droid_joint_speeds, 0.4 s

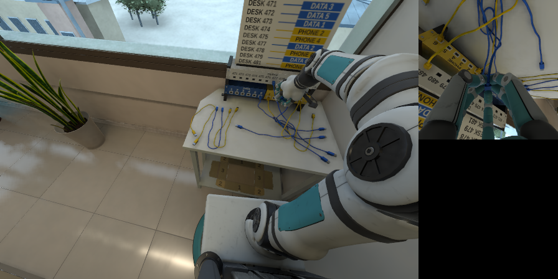R joints 14 -2 111 11 43 -98, 594 -101 192, 50 1 -87, 18 98 12, 17, tips 0 -15 144, 12 -3 146, 7 10 146, -14 19 145, -12 -5 146. Torso joints 479. Base. Camera 14 193 616, 58 5 -81, 9 -100 0

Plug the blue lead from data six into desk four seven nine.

[0.10, 0.21, -0.19, 0.08, -0.46, 1.18, 0.99, 0.000, 0.000, 0.000, 0.000, 0.000, 0.000, 0.000, 0.000, 0.000, 0.000, 0.000, 0.000, 0.000, 0.000, 0.000, 0.000, 0.000, 0.000, 0.000]
